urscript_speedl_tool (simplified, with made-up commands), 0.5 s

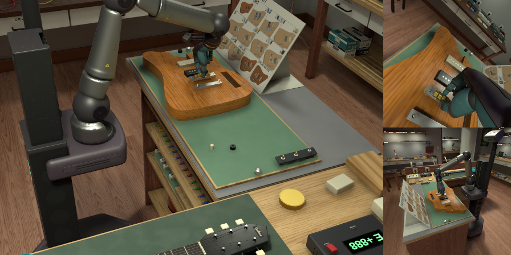R 56 887 1589, 5 99 -12, -39 13 91, 5, tips 15 32 124, 16 59 126, 6 44 74, -10 41 66, -21 39 59. Base. Camera 1831, 1 58 81, 100 -2 0

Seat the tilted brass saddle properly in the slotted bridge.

speedl(in_tool([0.001, 0.001, 0.001, 0.00, 0.00, 0.00]), a=5)
rq_move(255)
set_thumb([0.002, 0.015, -0.002])
set_index([0.001, -0.005, -0.002])
set_middle([0.000, 0.000, -0.009])
set_ring([0.000, 0.000, -0.007])
set_little([0.002, -0.001, -0.007])
set_base([0.000, 0.000, 0.000])
